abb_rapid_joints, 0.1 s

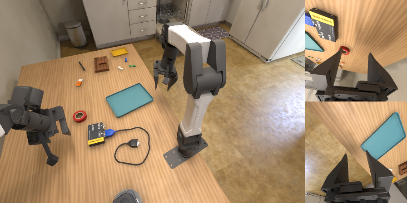R joints -18 5 96 78 79 13, 315 -337 140, 7 17 -98, 50 84 19, 54. L joints 32 -3 114 45 95 23, 329 128 97, 39 -15 -91, 16 98 -9, 75. Camera -94 -40 641, 55 -33 -76, -51 -86 0
T_ROB_R: MoveAbsJ [-17.6,4.5,96.4,78.0,79.2,13.1], vmax, fine, tool0;
T_ROB_R: g_MoveTo 54.0;
T_ROB_L: MoveAbsJ [32.1,-3.5,114.3,44.7,94.9,22.8], vmax, fine, tool0;
T_ROB_L: g_MoveTo 75.0;

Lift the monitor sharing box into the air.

T_ROB_R: MoveAbsJ [-10.9,4.5,98.8,75.7,76.5,28.4], vmax, fine, tool0;
T_ROB_L: MoveAbsJ [43.1,-5.0,119.3,37.1,101.9,29.6], vmax, fine, tool0;
